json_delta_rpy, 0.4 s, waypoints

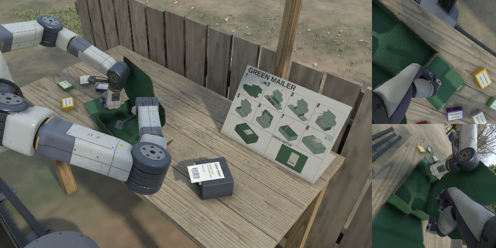R 504 -73 121, 27 7 -96, 12 99 11, 18, tips 17 24 106, 17 70 108, 6 44 75, -10 40 63, -21 39 58. L 487 237 70, 8 85 -53, 27 49 83, 0, tips 35 -65 102, 20 -42 63, 6 -40 65, -10 -38 59, -22 -38 54. Base. Camera 28 -958 956, 46 61 -64, 80 -61 -1

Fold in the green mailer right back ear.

{"right": {"position": {"x": -12.4, "y": -59.6, "z": 17.8}, "rotation": {"roll": 10.9, "pitch": 11.7, "yaw": 0.5}, "thumb": {"thumb_x": -0.5, "thumb_y": -0.4, "thumb_z": 0.4}, "index": {"index_x": 0.0, "index_y": -0.1, "index_z": 0.0}, "middle": {"middle_x": 0.1, "middle_y": -0.1, "middle_z": -0.1}, "ring": {"ring_x": 0.0, "ring_y": 0.0, "ring_z": 2.6}, "little": {"little_x": 0.0, "little_y": -0.2, "little_z": 1.3}}, "left": {"position": {"x": -0.7, "y": 1.6, "z": -10.2}, "rotation": {"roll": 2.5, "pitch": 2.3, "yaw": -0.1}, "thumb": {"thumb_x": -0.2, "thumb_y": -0.4, "thumb_z": -0.4}, "index": {"index_x": 0.0, "index_y": 0.1, "index_z": 0.0}, "middle": {"middle_x": -1.0, "middle_y": 0.0, "middle_z": 0.0}, "ring": {"ring_x": 0.5, "ring_y": -0.6, "ring_z": 0.6}, "little": {"little_x": -0.6, "little_y": -2.7, "little_z": 5.4}}}
